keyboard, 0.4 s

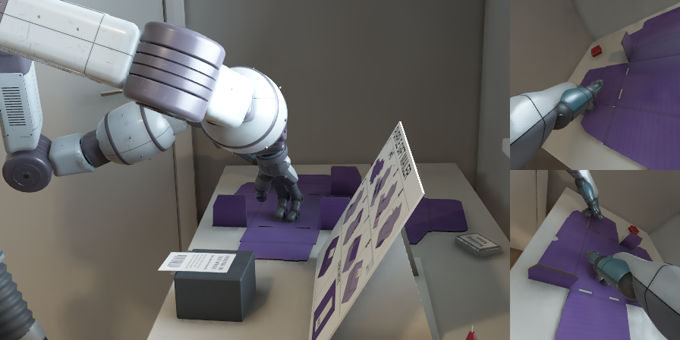R 24 534 1449, -5 99 -15, 45 16 88, 0, tips 83 118 98, 33 100 130, 7 104 135. L -40 540 1740, -2 100 -1, -82 -3 -57, 0, tips 83 -118 98, 33 -101 130, 7 -107 138. Base. Camera 543, -1 27 96, 100 4 0

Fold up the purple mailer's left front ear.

L> a1 r33 s10 middle 1 1 0
